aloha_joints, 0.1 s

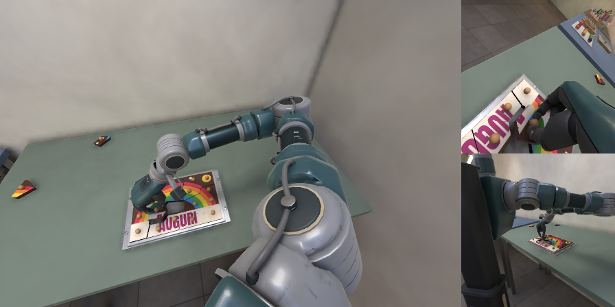R joints 57 68 -73 126 75 -48 -6, 418 -124 62, 1 0 -100, 49 87 0, 2, tips 15 35 124, 16 60 125, 7 45 65, -10 41 58, -21 41 52. Torso joints 714. Base. Head -55 49. Camera 98 -68 583, 38 -54 -75, -82 -57 0
[0.991, 1.190, -1.277, 2.191, 1.309, -0.845, -0.102, 0.02, 0.015, 0.035, 0.124, 0.016, 0.060, 0.125, 0.007, 0.045, 0.065, -0.010, 0.041, 0.058, -0.021, 0.041, 0.052, 0.714, 0.000, 0.000, 0.000, -0.960, 0.850]

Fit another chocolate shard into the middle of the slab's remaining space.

[0.972, 1.174, -1.287, 2.177, 1.291, -0.828, -0.113, 0.01, 0.016, 0.042, 0.122, 0.017, 0.053, 0.123, 0.007, 0.044, 0.065, -0.010, 0.041, 0.058, -0.021, 0.041, 0.052, 0.714, 0.000, 0.000, 0.000, -0.959, 0.851]
